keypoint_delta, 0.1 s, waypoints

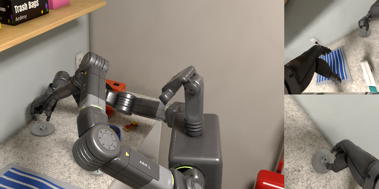R -423 885 1344, 2 100 -1, -100 2 2, 26, tips 15 18 125, 15 75 125, 7 44 74, -10 40 66, -22 39 59. L -226 631 1009, 0 100 0, 99 0 -15, 96, tips 15 12 123, 21 -106 124, 4 -106 125, -13 -107 122, -28 -104 102. Base. Camera 1831, 3 48 88, 100 -5 0

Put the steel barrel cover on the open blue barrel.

R502530501495501500504501500t501500500i501499500m500500500r500500500l501500499 L500500500499501501499501501 B500500500
